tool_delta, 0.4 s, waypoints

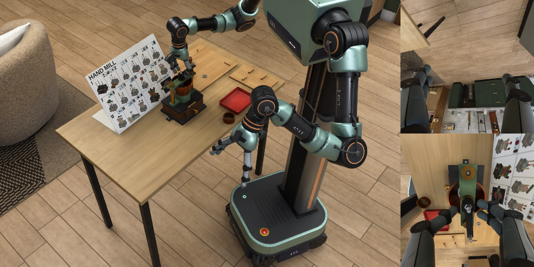R -108 1153 1464, 1 100 7, -77 -4 64, 36, tips 0 -27 145, 12 26 146, -12 26 146. L 68 971 778, -38 89 -24, 52 0 -85, 126, tips 0 75 145, 12 -74 147, -12 -74 147. Base. Camera 1382, -2 73 69, 100 2 0

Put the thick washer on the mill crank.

R499500489500500500501t500500500i500500500m500501500 L500500500 B500500500
